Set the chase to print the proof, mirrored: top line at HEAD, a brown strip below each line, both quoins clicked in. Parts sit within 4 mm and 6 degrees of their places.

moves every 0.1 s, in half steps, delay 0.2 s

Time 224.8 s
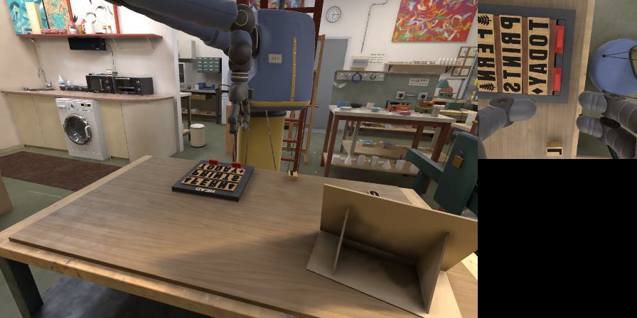C521 R503555452500600500525500597048t500464658i515534660m485534660e402438468

hold
hold
hold
hold
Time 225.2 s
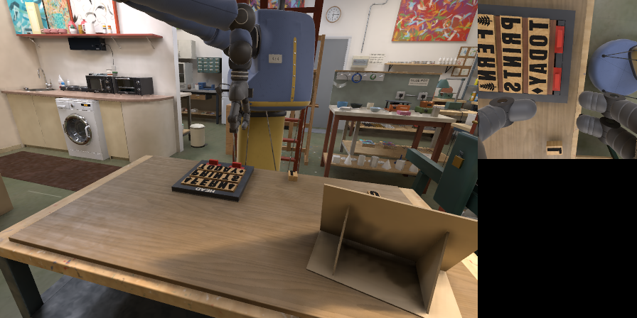C521 R503555452500600500525500597048t500464658i515534660m485534660e402437468

hold
hold
hold
hold
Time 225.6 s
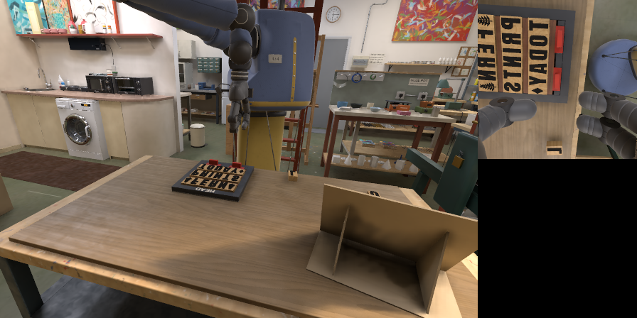C521 R503555452500600500525500597048t500464658i515534660m485534660e402437468

hold
hold
hold
hold
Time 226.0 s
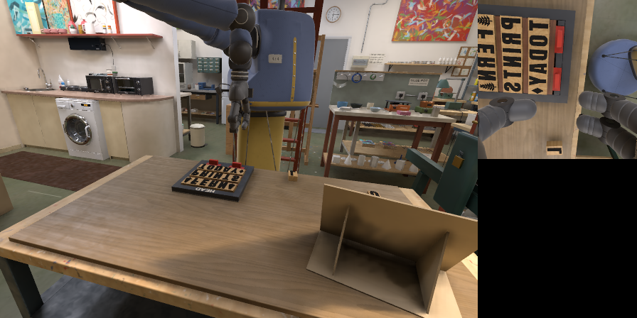C521 R503555452500600500525500597048t500464658i515534660m485534660e402437468

done
